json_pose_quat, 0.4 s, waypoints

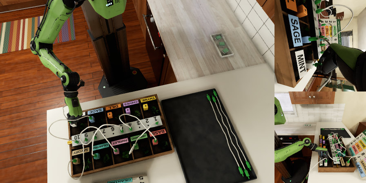R 462 -447 1049, 16 -67 -73, 98 18 5, 0, tips 14 36 124, 17 58 125, 7 45 63, -11 43 56. Base. Camera 864 -256 1934, -39 19 -90, 48 88 -2
{"arm": {"position": [0.462, -0.447, 1.049], "rotation": [0.299, 0.601, 0.709, -0.217], "gripper": 0.000, "thumb": [0.014, 0.036, 0.124], "index": [0.017, 0.058, 0.125], "middle": [0.007, 0.045, 0.063], "ring": [-0.011, 0.043, 0.056]}, "base": [0.000, 0.000, 0.000]}

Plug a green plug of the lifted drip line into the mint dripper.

{"arm": {"position": [0.458, -0.448, 1.044], "rotation": [0.298, 0.602, 0.709, -0.218], "thumb": [0.019, 0.064, 0.111], "index": [0.022, 0.029, 0.111], "ring": [-0.010, 0.043, 0.056]}, "base": [0.000, 0.000, -0.001]}
